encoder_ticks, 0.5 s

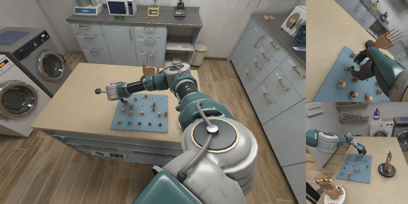R joints 61 46 -88 84 31 -78 107, 592 -303 71, 1 -3 -100, 58 -81 3, 26, tips 15 26 125, 23 68 126, 6 67 126, -10 40 66, -22 39 59. Torso joints 884. Base. Camera 105 -59 717, 41 -44 -80, -73 -68 0
2738,2576,1051,3008,2402,1160,3261,26,15,26,125,23,68,126,6,67,126,-10,40,66,-22,39,59,884,0,0,2048

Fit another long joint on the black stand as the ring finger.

2739,2576,1052,3003,2404,1164,3256,26,15,26,125,23,68,126,6,67,125,-10,40,66,-21,39,59,884,0,0,2048
